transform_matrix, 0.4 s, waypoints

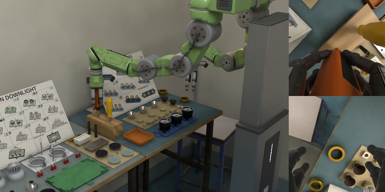R 472 -295 115, 0 0 -100, -50 87 0, 116, tips 18 -66 147, 18 66 147, -18 66 147, -18 -66 147. L 626 293 150, 0 0 -100, -71 70 0, 19, tips 19 16 146, 18 -18 146, -18 -19 145, -18 17 146. Base. Camera -807 1560 995, 61 -69 -39, -75 -66 0
right matrix: -0.868 -0.496 -0.002 0.472 -0.496 0.868 -0.001 -0.295 0.002 0.000 -1.000 0.115; gripper: 0.116; thumb: 0.018 -0.066 0.147; index: 0.018 0.066 0.147; middle: -0.018 0.066 0.147; ring: -0.018 -0.066 0.147
left matrix: -0.702 -0.713 0.000 0.626 -0.713 0.702 -0.003 0.293 0.002 -0.002 -1.000 0.150; gripper: 0.019; thumb: 0.019 0.016 0.146; index: 0.018 -0.018 0.146; middle: -0.018 -0.019 0.145; ring: -0.018 0.017 0.146
base: 0.000 0.000 0.000

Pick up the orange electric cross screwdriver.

right matrix: -0.868 -0.496 -0.002 0.471 -0.496 0.868 -0.002 -0.295 0.003 -0.001 -1.000 0.115; gripper: 0.090; thumb: 0.018 -0.055 0.147; index: 0.018 0.049 0.147; middle: -0.018 0.049 0.147; ring: -0.018 -0.048 0.147
left matrix: -0.704 -0.710 0.001 0.625 -0.710 0.704 -0.002 0.290 0.000 -0.002 -1.000 0.207; gripper: 0.004; thumb: 0.018 -0.017 0.125; index: 0.018 0.029 0.113; middle: -0.018 0.027 0.114; ring: -0.018 -0.029 0.114
